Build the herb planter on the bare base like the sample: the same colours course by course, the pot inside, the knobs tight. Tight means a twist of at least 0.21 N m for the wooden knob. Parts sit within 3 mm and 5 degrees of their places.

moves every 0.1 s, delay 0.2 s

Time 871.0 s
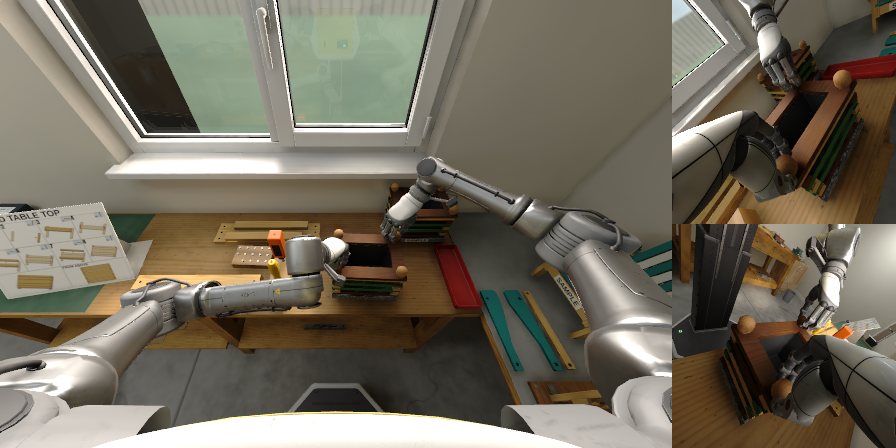C548 R553646371501600500405501468024t515531634i525570635m507572635r489568632e619581309 L502645339499600500434500424024t515469634i525428635m506429635r489432631e401610299 E500549

R499499499501558501500t501515496m500496499 L499500500499559499500t501485496
R499499499502557501500t501515496i499493498e515529462 L499499500499558499500t501485496
R499498499502556501500t501516496i499492498m500495499r500499500 L499500501499556500500t501485496
R499498499502557501500t501515496e486554469 L500500501499556500500t501485496
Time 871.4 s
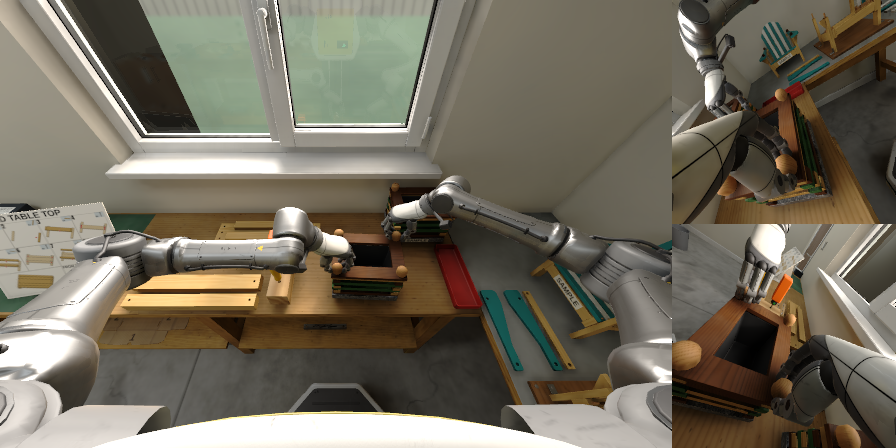C548 R553646371501600499407501537024t516532634i525571635m507573635r489568632e629583298 L502646339499600501401499486024t515468634i525429635m506429635r489432631e393591310 E500549

R499498499502551500500t500508498i500496499m500497499 L500499500499551500500t500493498i499505499m500502499
R499498500501542500500t500499500i500499500m500499500r500501500 L501498499498542499500t500501500i500501500m500501500
R499498500501527499500i499500500m500500499 L501498499499528500500i500499500m500499500r500499500
R500498499501513499500i499501500m500501500r500502500 L501498499499513500500t500501500
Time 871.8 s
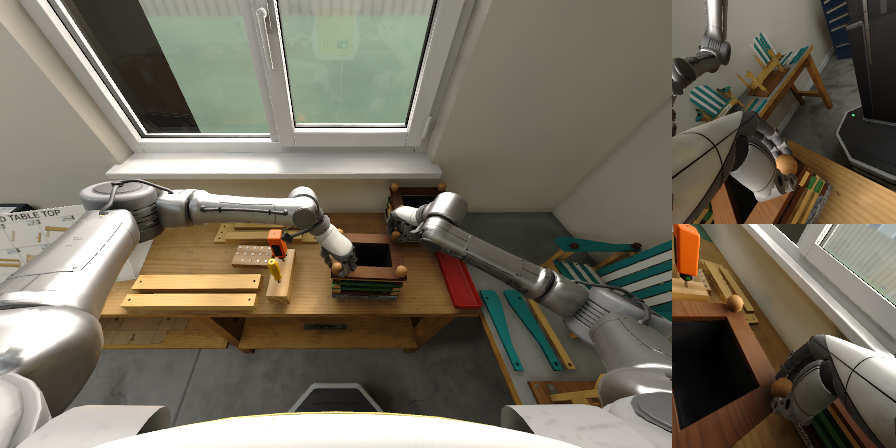C548 R552645371499600500457500590024t516532634i525571635m507573635r489567632e626601285 L501646340500600501417499556024t515469634i525428635m506428635r489432631e403571325 E500549

R500499499t500500499i500501500r500502500 L500499498500504500500i500499500m500498500r500498500
Ri500501499m500502500r500502500 Lt500501500i500499500r500498500
Rt500499500i500502500r500503500 Lt500502500i500498500m500498500r500497500
R499499499500494500500t500499500i500502500m500501500 L500499499500494500500i500499500
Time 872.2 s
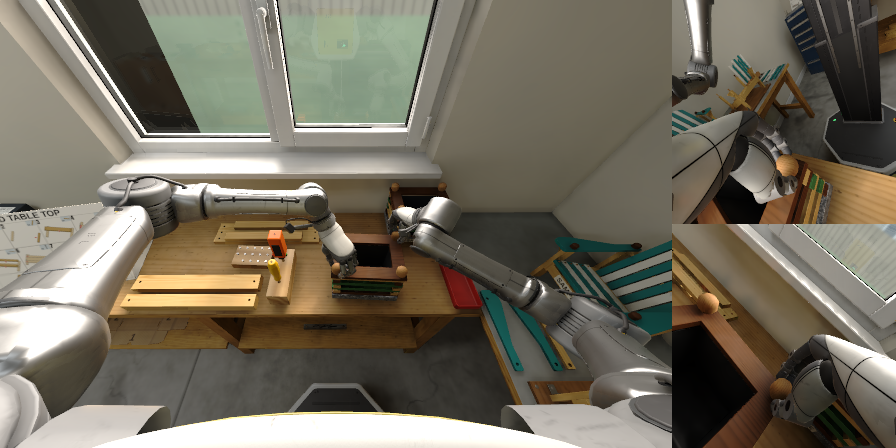C548 R553645371500600501473499596028t515529634i525573635m507574635r489569632e621608283 L502645339500600500428500570028t515471634i525427635m506427635r489431631e409571328 E500549

R499499499500483500500i500501500 L499499499500483500500
R499499499500468499500t500498500i500499500r500501500 L498500499500468501500i500501500
R499499498499455500500i500499500r500502500 L498500499500455501500e468511481
R500498499499447500500 L498500498500447500500t500501500i499500500r500497500e466534469
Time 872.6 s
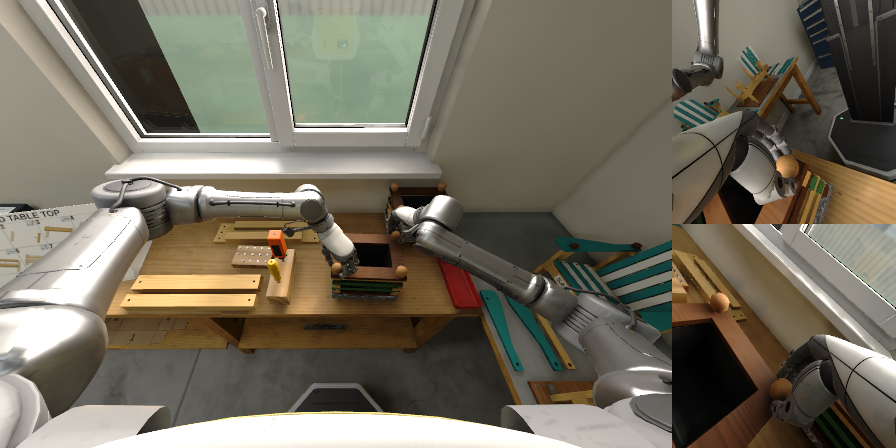C548 R552646371501600500452500588031t515528634i525575635m507575635r489572632e625602284 L502646339499600500414499552031t515473634i525425635m506425635r489428631e404571325 E500549

R501498500500444500500r500503500 L498499497501445499500i500499500m500499500r500495500
R501498500500443501500i500501500r500503500e492465537 L499499498501443499500i500499500r500496500e484565456
R500497500499442501500t500499500 L500499499502442499500
R498497499499441501500t500502500i500498500m500498500r500495499 L500500499502441499500t500497500i500502500m500503500r500504500
